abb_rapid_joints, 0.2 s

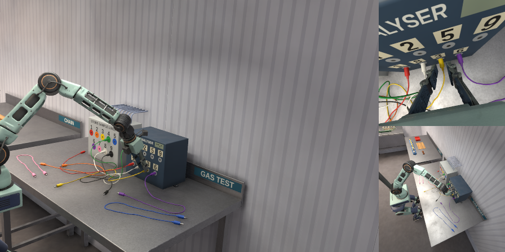R joints 2 37 -35 93 57 40 -67, 642 -235 99, 50 0 -87, 1 -100 0, 26. Torso joints 297. Base. Camera -485 -1447 741, 75 62 -24, 65 -76 8
MoveAbsJ [2.2,37.0,-34.6,92.7,56.6,40.4,-66.8], vmax, fine, tool0;
g_MoveTo 26.2;
Set_torso [297.5];
Set_base [0.0,0.0,0.0];

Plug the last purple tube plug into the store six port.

MoveAbsJ [2.6,33.2,-36.0,95.6,55.7,43.0,-70.7], vmax, fine, tool0;
Set_base [0.2,0.0,0.0];
